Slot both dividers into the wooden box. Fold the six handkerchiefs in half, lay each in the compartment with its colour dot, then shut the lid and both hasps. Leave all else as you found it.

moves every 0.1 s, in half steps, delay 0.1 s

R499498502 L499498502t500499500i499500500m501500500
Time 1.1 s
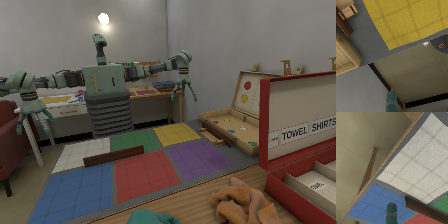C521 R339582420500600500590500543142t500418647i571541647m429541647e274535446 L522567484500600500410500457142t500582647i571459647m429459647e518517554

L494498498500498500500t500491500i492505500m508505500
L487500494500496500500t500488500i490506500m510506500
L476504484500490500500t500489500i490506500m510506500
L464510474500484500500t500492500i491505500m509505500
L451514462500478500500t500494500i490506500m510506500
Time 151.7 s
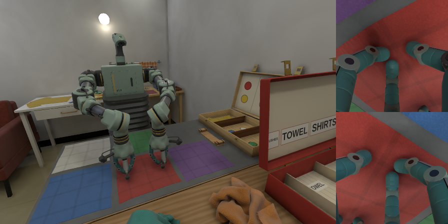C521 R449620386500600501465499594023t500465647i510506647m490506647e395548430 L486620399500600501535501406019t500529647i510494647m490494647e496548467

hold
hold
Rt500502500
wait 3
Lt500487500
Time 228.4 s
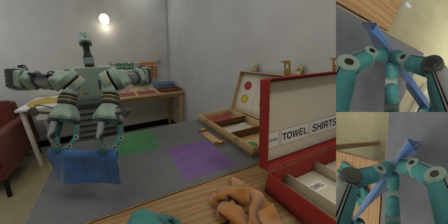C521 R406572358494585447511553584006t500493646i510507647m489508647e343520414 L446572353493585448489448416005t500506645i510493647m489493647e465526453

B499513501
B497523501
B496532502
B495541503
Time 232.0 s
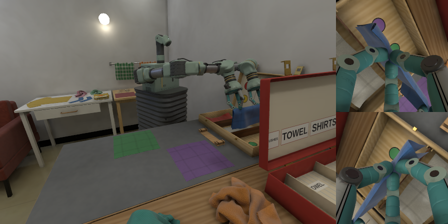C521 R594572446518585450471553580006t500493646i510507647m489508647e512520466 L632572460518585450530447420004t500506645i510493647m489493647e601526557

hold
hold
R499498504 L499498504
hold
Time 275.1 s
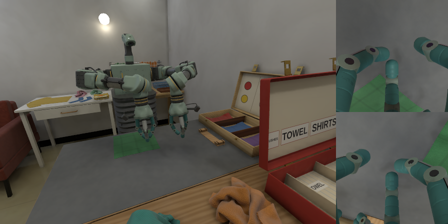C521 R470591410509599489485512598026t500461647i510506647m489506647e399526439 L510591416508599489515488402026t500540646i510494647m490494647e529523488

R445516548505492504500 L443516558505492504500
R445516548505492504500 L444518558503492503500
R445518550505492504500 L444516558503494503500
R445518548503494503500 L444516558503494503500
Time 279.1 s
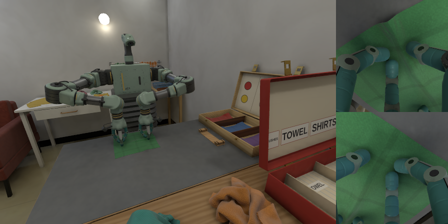C521 R425620451500600501465499594026t500461647i511506647m490506647e359542438 L462621464499600501535501406019t500529646i510494646m490494647e527546487

hold
hold
hold
hold
hold
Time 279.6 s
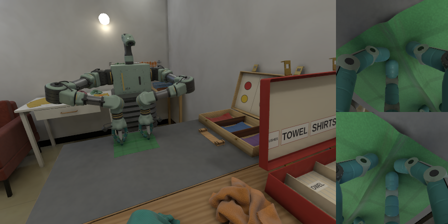C521 R425620450500600501465499594019t500472647i510506647m490506647e359541438 L462621464499600501535501406018t500528646i510494646m490494647e527546487

hold
hold
Lt500487500
hold
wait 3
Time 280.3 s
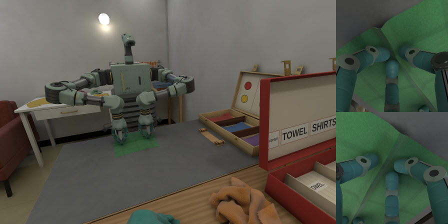C521 R425620450500600501465499594019t500472647i510506647m490506647e359541438 L463620464499600501535501406011t500517647i510494646m490494647e527546487

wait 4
Rt500513500
hold
hold
hold
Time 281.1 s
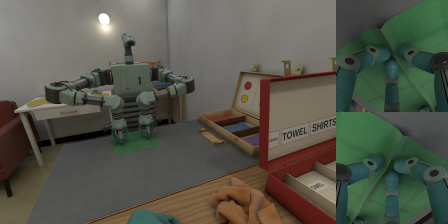C521 R425620450500600501465499594012t500482647i510506647m490506647e359541438 L463621464499600501535501406010t500516646i510494646m490494647e527546487

hold
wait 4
Lt500486497
hold
hold
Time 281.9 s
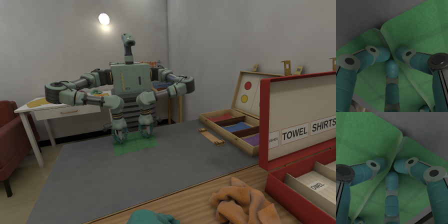C521 R425620450500600501465499594011t500484647i510506647m490506647e359541438 L462621464499600501535502406004t500508646i510494646m490495646e527546487

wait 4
Lt500496498
hold
hold
Rt500513497
hold
hold
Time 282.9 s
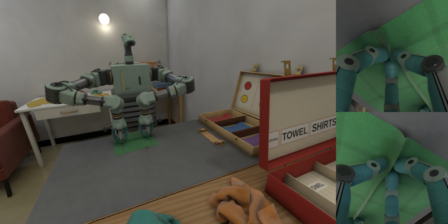C521 R425620451500600501465499594008t500487646i510505647m490505647e359542438 L462621464499600502535502406004t500507646i510493646m490494646e527546487

hold
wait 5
R497498503 L501496502
R498492501 L501492502
R499482502 L501480502
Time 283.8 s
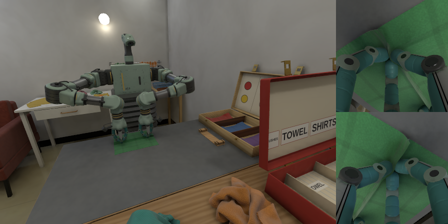C521 R425620451500600501465499594005t500493646i510506647m490507647e359542438 L463620464499600502535502406004t500507646i510493646m490493647e527546487

R500470500 L501470502
R499458502 L501458502498500499500
R499454502498500499500 L501454502496500499500
R499452502496500499500 L501450502
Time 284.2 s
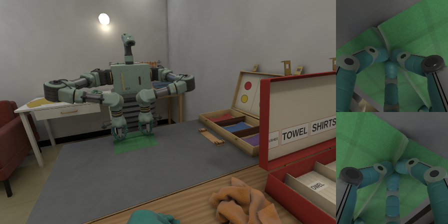C521 R425615451500600501465499594005t500493646i510507647m490507647e359539438 L463616464499600501535501406005t500506646i510493647m490493647e527543487

R499450502494500498500 L501450504496500499500
R499450502 L500450506496500499500
R499450502496500499500 L500452506494500498500
R499452502496500499500 L501452504495500496500
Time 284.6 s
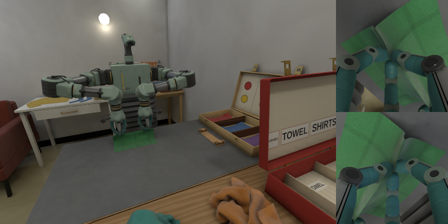C521 R425606450501600499465502594005t500493646i510507647m490507647e357533438 L463606465500600498535498406005t500506646i510493647m490493647e528536487

R499450502494500498500 L501452504495500496500
R499452502494500498500 L499450502
R499450502494500498500 L501450502496500499500
R502452501 L502450501496500499500
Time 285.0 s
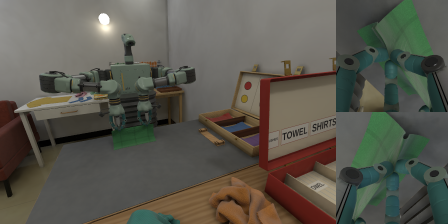C521 R425599450502600496465505594005t500493646i510507647m489507647e357529438 L463599465502600496535496406005t500506646i510493647m490493647e528531487

R502450501496500499500 L502452501494500498500
R501454498496500499500 L502454501
R501460498494500498500 L502460501496500499500
R500468500 L502468499496500499500
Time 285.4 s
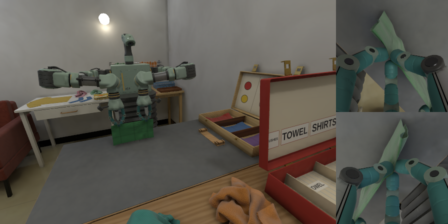C521 R425591450503600493465508593005t500493646i510507647m490507647e356523439 L463591464502600493535493407005t500506646i510493647m490493647e528524488

R500478500 L502478499
R500486500
L501492502
hold
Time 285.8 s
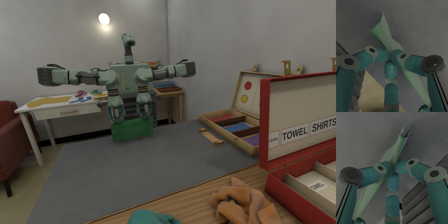C521 R425588449503600492465509593005t500493646i510507647m489507647e355521440 L463588464503600492535491407005t500506646i510493647m490493647e528522488

hold
hold
hold
hold
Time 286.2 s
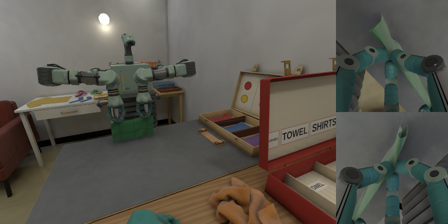C521 R425588449503600492465508593005t500493646i510507647m489507647e355521440 L463588464503600492535491407005t500506646i510493647m489493647e528522488

hold
hold
hold
L501498502
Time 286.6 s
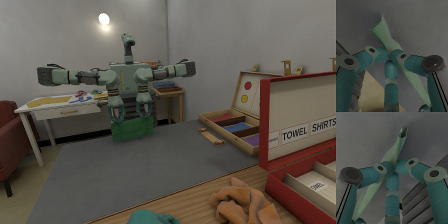C521 R425588449503600492465509593005t500493646i510507647m489507647e355521440 L463588464503600492535491407005t500506646i510493647m489493647e528522488

hold
R501496502 L504498501
R505494497498500499500 L507496496
R512492489496502499500 L514492488499502498500
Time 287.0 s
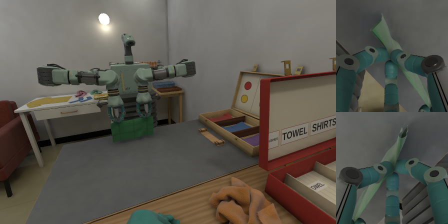C521 R425588449503600492465509593005t500493646i510507647m489507647e356521440 L463588463503600492535491407005t500506646i510493647m489492647e528522488

R519488479495504496500e511490499 L522486477497502497500
R528484471495504494500 L531482468495504494500
R534480464495504494500 L538480459494504494500
R540478460494504494500 L542478452492506493500
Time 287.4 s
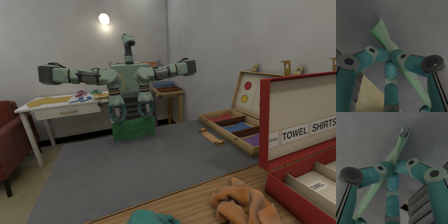C521 R429586445505599490467511594005t500493646i510507647m489507647e357519439 L467586459505599490533489406005t500506646i510493647m489492647e529520489

R541478456494506494500 L544478451492506493500
R541478454492506493500 L545480449492506493500
R543480455492506493500 L545480449492506493500
R543480455492506491500 L545482449492506493500
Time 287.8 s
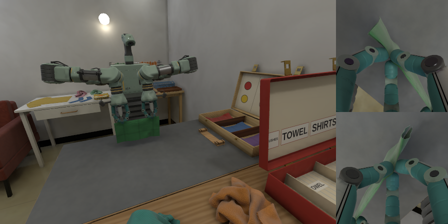C521 R436583437508599486471516594005t500493646i510507647m489507647e361518439 L474583450508599485529484406005t500506646i510493647m489492647e531516491

R543482455492506491500 L547482450492504493500
R541484454492506491500 L547484450492504493500
R541484454492506493500 L545484449492506493500
R543486455492506493500 L545486449494506494500
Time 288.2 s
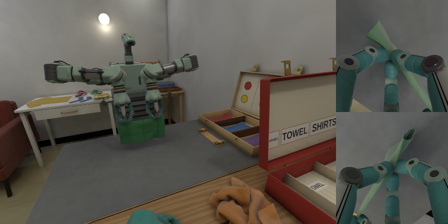C521 R443580429512597481475521594005t500493646i510507647m489507647e365517438 L482580440511598481526479406005t500506646i510493647m489492647e532514492

R543486455492506493500 L546486447494506494500
R544488453492506491500 L546488447492506493500
R542488452492506491500 L546488447492506493500
R541488454492506491500 L545488449492506491500
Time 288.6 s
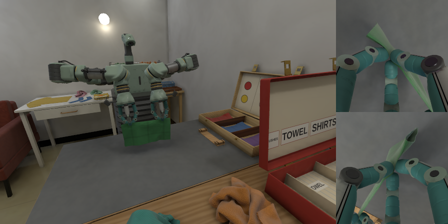C521 R452578419516596476480527594005t500494646i510507647m489507647e372518437 L491578429514596476521473406005t500506645i510493647m489492647e532513493

R541490454492506491500 L545488449492506491500
R543490455492506493500 L545490449492506493500
R544490453492506493500 L545490449492504493500
R544490453492506493500 L546490447492504493500
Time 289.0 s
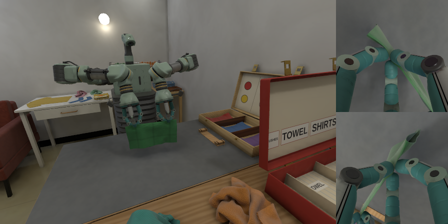C521 R458577412519594472484531594006t500494646i510507647m489508647e376519437 L498577421517595472517469406005t500506645i510493647m489492647e532513493

R544490453492506491500 L546490447492506493500
R543492455492506491500 L546492447492506493500
R541492454492506491500 L545492449492506493500
R543492455492506491500 L545492449492506491500
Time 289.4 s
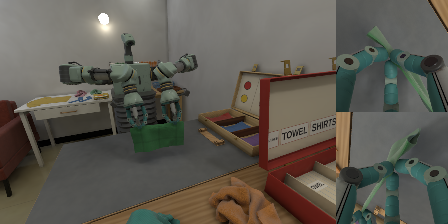C521 R467576402522592467489536593006t500494646i510507647m489508647e385520437 L507576410520592467512464407005t500506645i510493647m490493647e530515491

R542490452492506491500 L545492449492506491500
R543490455492506493500 L544492446492506493500
R541492454492506493500 L544490446492506493500
R543492455492506491500 L546490447492506493500
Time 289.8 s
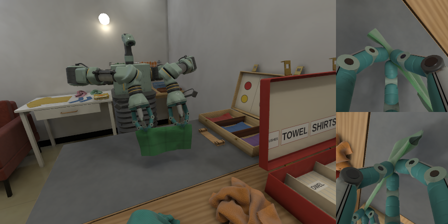C521 R473575395524590463493540592006t500494646i510507647m489508647e390521437 L513575402522590463508460409005t500506645i510493647m490493647e528516489

R543492455492506491500 L545490449492506493500
R541490454492506491500 L542492450492504493500
R538492459492506493500 L539490455492504493500
R531492466494504494500 L533492462492504493500
